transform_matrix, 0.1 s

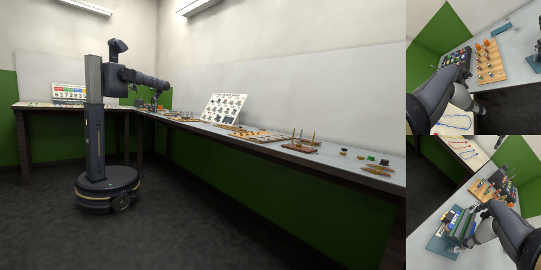R 548 121 906, 0 2 -100, 8 100 2, 62, tips 16 -7 125, 15 95 126, 6 45 62, -10 43 56, -22 41 51. L 454 395 1027, 0 0 -100, -99 -15 0, 62, tips 15 5 125, 15 -99 126, 6 -44 74, -10 -40 66, -21 -39 60. Base. Camera -721 -1656 1025, 76 62 -19, 64 -76 8
right matrix: -0.997 0.081 -0.001 0.548 0.081 0.997 0.017 0.121 0.003 0.017 -1.000 0.906; gripper: 0.062; thumb: 0.016 -0.007 0.125; index: 0.015 0.095 0.126; middle: 0.006 0.045 0.062; ring: -0.010 0.043 0.056; little: -0.022 0.041 0.051
left matrix: 0.148 -0.989 0.000 0.454 -0.989 -0.148 -0.003 0.395 0.003 0.000 -1.000 1.027; gripper: 0.062; thumb: 0.015 0.005 0.125; index: 0.015 -0.099 0.126; middle: 0.006 -0.044 0.074; ring: -0.010 -0.040 0.066; little: -0.021 -0.039 0.060
base: 0.000 0.000 0.000

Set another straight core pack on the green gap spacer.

right matrix: -0.997 0.081 -0.001 0.548 0.081 0.997 0.018 0.119 0.002 0.018 -1.000 0.936; gripper: 0.063; thumb: 0.016 -0.006 0.125; index: 0.015 0.099 0.126; middle: 0.006 0.044 0.067; ring: -0.010 0.042 0.058; little: -0.022 0.040 0.055
left gripper: 0.061; index: 0.015 -0.099 0.125
